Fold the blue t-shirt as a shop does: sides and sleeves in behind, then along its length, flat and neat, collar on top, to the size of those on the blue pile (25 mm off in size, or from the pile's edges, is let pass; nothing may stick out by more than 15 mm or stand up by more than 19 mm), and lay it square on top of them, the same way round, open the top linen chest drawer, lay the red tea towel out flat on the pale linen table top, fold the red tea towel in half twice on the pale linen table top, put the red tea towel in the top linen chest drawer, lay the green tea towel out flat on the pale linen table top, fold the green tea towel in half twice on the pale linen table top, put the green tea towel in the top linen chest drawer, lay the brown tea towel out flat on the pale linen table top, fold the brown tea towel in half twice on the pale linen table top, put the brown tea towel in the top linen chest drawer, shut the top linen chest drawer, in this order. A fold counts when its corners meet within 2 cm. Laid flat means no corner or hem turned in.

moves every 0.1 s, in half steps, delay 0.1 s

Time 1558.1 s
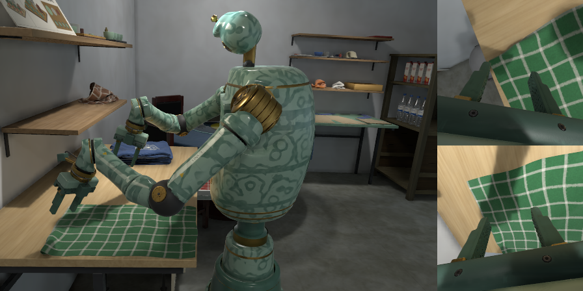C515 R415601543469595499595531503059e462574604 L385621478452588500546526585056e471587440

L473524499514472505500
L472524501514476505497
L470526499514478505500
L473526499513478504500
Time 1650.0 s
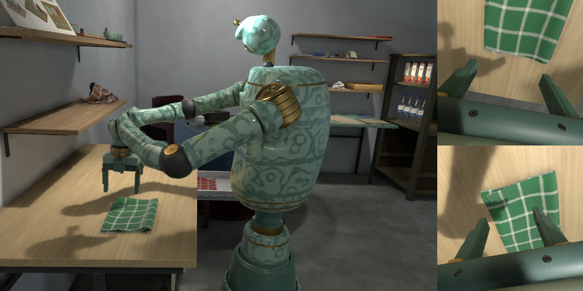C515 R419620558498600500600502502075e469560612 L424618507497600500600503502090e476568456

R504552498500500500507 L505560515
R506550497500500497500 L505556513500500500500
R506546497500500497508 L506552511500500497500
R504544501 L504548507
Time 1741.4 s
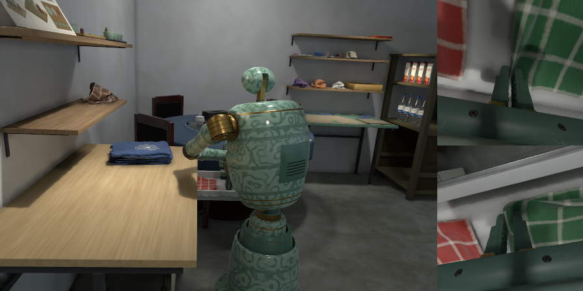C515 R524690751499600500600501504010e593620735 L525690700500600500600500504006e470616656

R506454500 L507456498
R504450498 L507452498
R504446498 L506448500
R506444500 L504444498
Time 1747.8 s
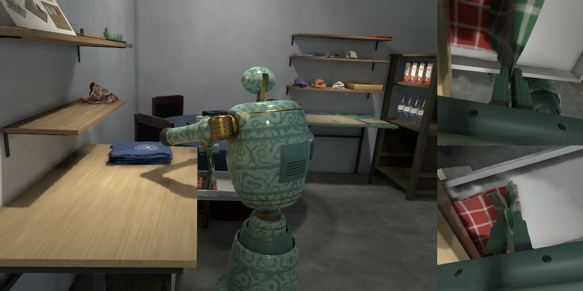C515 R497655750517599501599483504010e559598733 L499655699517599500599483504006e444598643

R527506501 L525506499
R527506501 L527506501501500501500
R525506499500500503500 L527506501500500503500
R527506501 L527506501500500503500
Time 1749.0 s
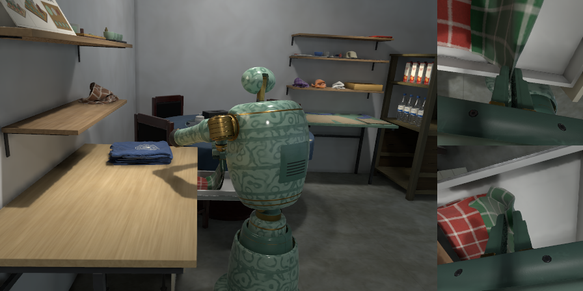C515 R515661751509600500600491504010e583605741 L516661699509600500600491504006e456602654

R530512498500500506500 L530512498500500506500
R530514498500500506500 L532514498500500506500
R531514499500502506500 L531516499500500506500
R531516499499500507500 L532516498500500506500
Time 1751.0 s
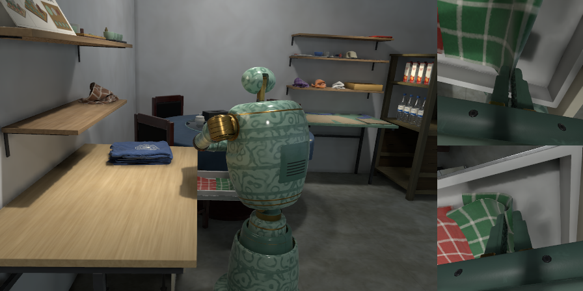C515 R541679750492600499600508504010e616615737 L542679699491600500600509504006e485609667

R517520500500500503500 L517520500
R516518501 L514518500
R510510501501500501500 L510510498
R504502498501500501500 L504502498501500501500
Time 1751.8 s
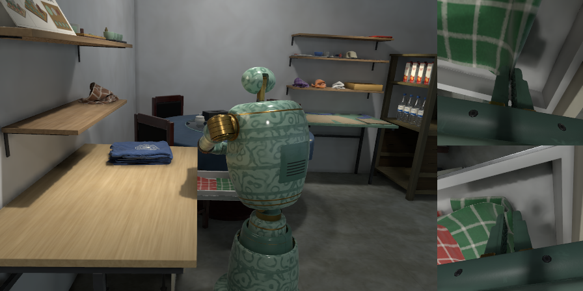C515 R544683750490599500599510504010e620616736 L545683699490599500599510503006e489611667

R490464499 L493464499498500496500
R487454499500500494500 L490454499500500494500
R490454499500500494500 L493454499
R493450499500500494500 L496452499500500497500
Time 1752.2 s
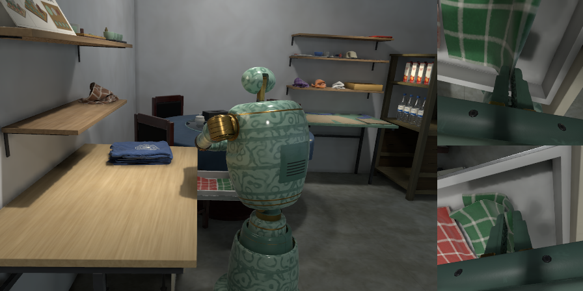C515 R542674750493600500600507504010e617612738 L544675699493600500600507503006e484607668

R499448499500500494500 L499448499500500494500
R501444499500500492500 L500444497500500492500e479478502
R503442497500500489500 L503440497500500492500e480478503
R504436498500500489500 L504436498498500490500
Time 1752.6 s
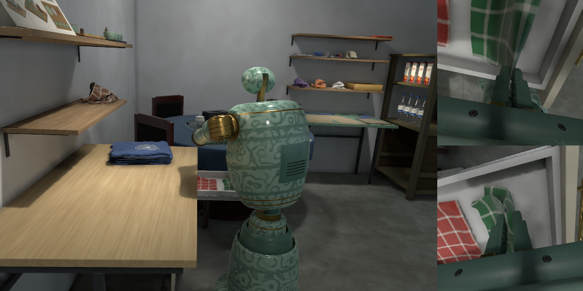C515 R542663750498600500600502504010e615606742 L544663699498600501600502503006e479601669

R506436500500500489500 L506436500500500489500
R506436500500500489500 L506438500500500489500
R507442498500500489500 L508444497500500489500
R510448498500500486500 L510446498500500489500
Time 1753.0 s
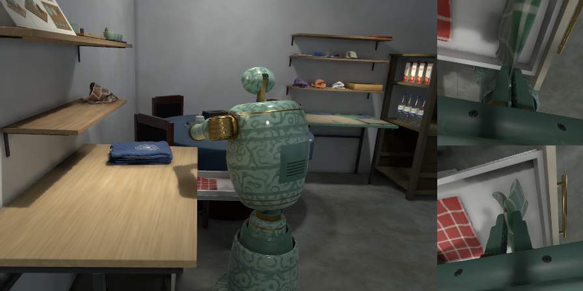C515 R543650750506600501600494504010e612598746 L545650699506600501600494503006e475595669

R514452500500500486500 L513450498498500487500
R517452500501500484500 L517454500500500486500
R523454499501500484500 L524456501500500486500e499496499
R528458499501500484500 L528458499500500486500
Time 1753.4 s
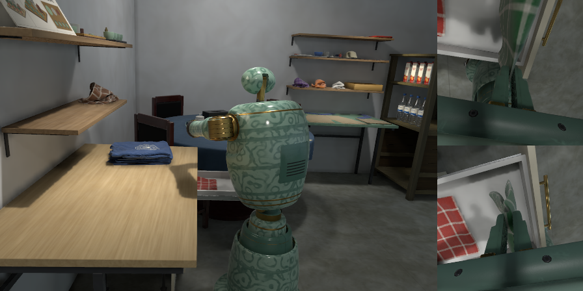C515 R546640750516599501599484504010e610589748 L548640699516599500599484503006e474592670

R531464499500502486500 L531464499500500486500
R531474499498502484500 L531474499501500484500
R531482502498500484500 L531482499501500484500
R534490502500500486500 L534490499501500487500
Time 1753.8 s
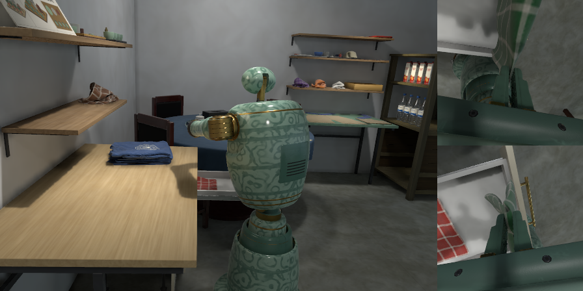C515 R553634751526596501596474503010e611582749 L555634699526596501596474503006e475592670

R535496500501500487500 L538496500500500489500
R541498500503500489500 L541500500500500489500
R547498500500500489500 L545500499501500487500
R550498500500500489500 L550498500503500489500
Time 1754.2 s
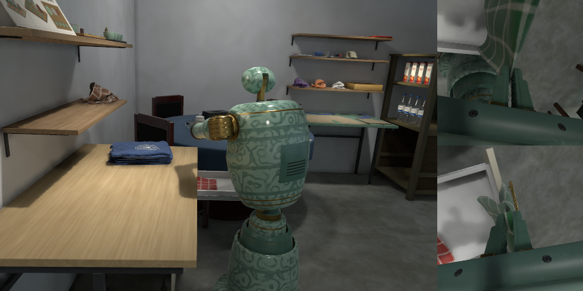C515 R561633751534594501594466503010e615579749 L563634700534594501594466503006e480595671

R550498500500500489500e525480497 L550498500501500490500e531522505
R548498502503500489500e525478497 L548498502501500490500
R545498502501500487500e524478495 L547498500501498487500
R541498500500500489500e518478495 L542498499501500487500
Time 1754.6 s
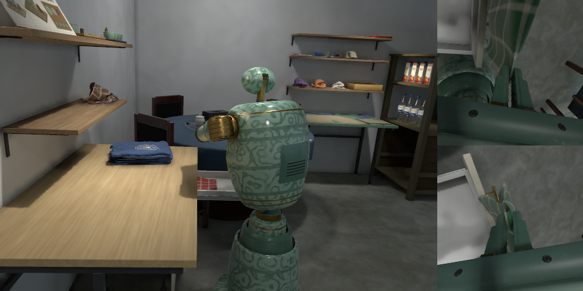C515 R572633751542591502591458503010e620576748 L574633700541591501591459503006e486599672

R535498500500500489500e511482497 L535498498501500487500
R527498501500500489500e504486498 L527498501501500487500
R517498500501500490500e497484500 L516498501501500490500
R508500500501500493500e493488502 L508502497500500494500
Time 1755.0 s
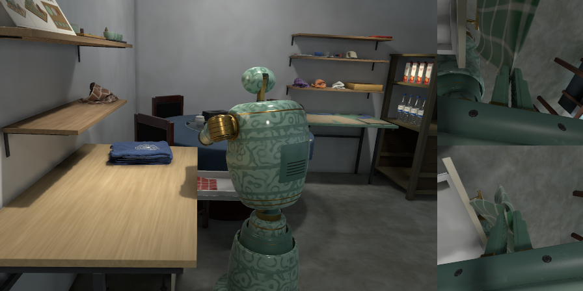C515 R578633752549587502587451503010e622572747 L579633701549587502587451503006e489603671

R503506500e496496502 L503506497500500497500
R500512500 L500512500
R499516499 L500518500
R499520499 L501522499
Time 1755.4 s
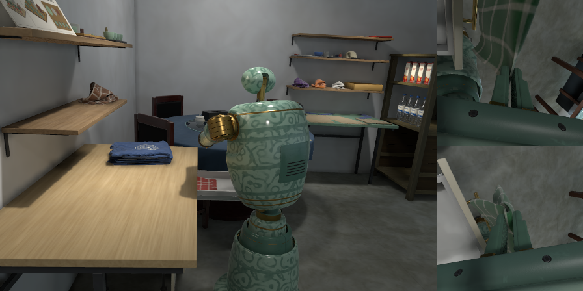C515 R578636752550586502586450503010e621572748 L580636701550587502587450503006e489606670

R500524500 L500524497
R500528500 L499526499
R501526499 L500526500
R501516499 L500516500
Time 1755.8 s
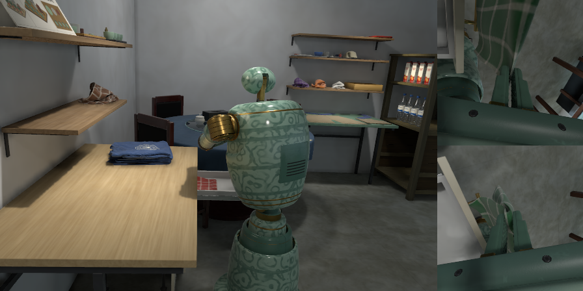C515 R578641752550586502586450503010e620576748 L580641701550587502587450503006e489609668

hold
hold
hold
L501500499
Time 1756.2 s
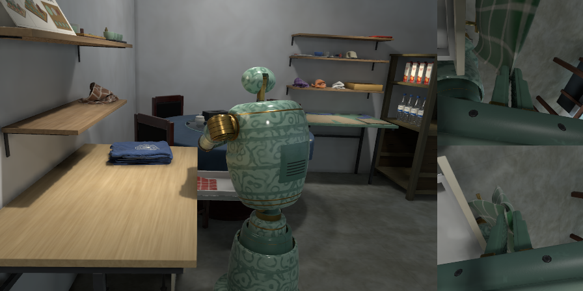C515 R578642752550587502586450503010e621577748 L580642701550587502587450503006e489609668

hold
hold
hold
hold
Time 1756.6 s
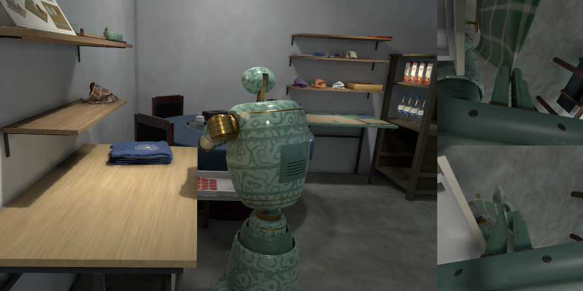C515 R578642752550587502586450503010e621577748 L580642701550587502587450503006e489609668

hold
hold
hold
R484500499 L486500498
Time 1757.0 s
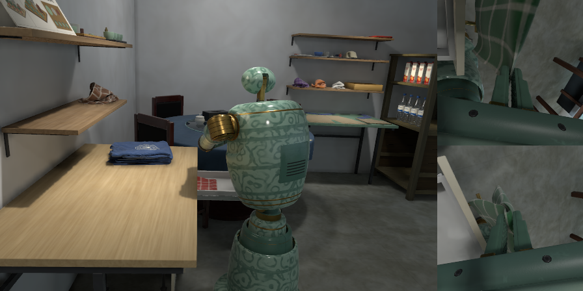C515 R578642752550587502586450503010e621577748 L580642701550587502587450503006e490609668

R472502498 L472502498
R466504498 L465504500
R466506498 L466506498
R466506498 L469508498
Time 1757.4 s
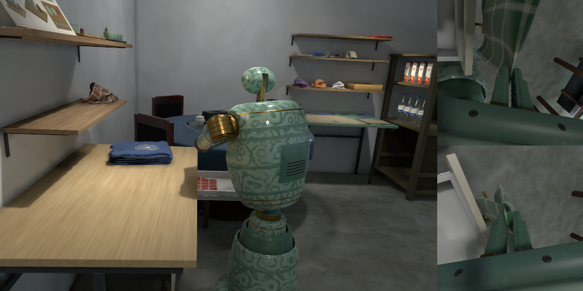C515 R571643751550586502586450503010e614577749 L573643700550587502587450503006e484610666

R469508498 L469508498
R469510498 L469510498
R469510498 L467512497
R467512499 L467512497
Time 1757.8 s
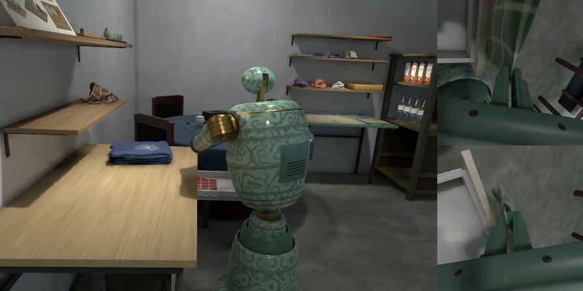C515 R565645751550586502586450503010e607579750 L567646700550587502587450503006e478612663

R469514498 L469514498
R469516498 L467518499e480518481
R469518498 L469520498
R469522498 L469520498
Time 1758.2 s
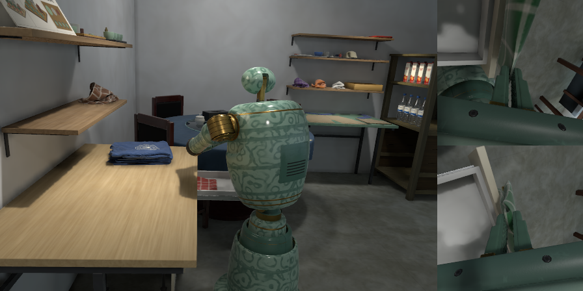C515 R558649751550586502586450503010e600581750 L560649700550587502587450503006e474615659

R469522498 L470522499
R472522498 L472524498
R472524498 L472526498
R472526498 L473524499
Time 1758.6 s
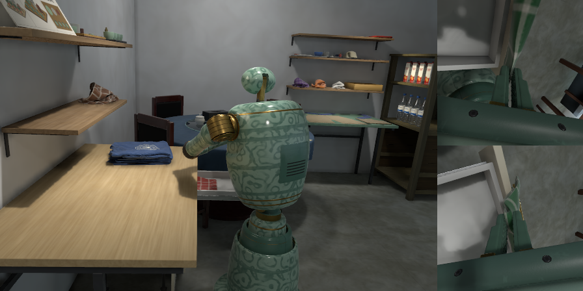C515 R552654751550586502586450503010e593585749 L553655699550587502587450503006e470618655

R473526499 L473526499
R474528498 L474528498
R474530498 L474530498
R474532498 L474532498
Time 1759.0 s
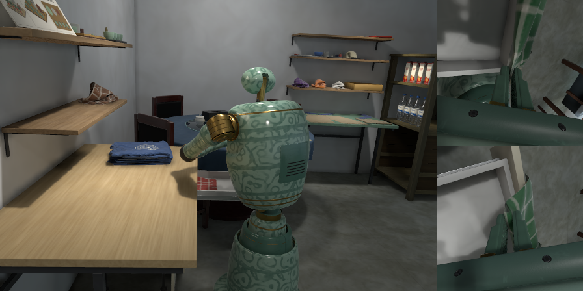C515 R546660750551586502586449503010e587590747 L548660699550587502587450503006e467620651

R476532499 L474532498
R477530498 L476532499
R479530499 L479530499
R479530499 L480530498
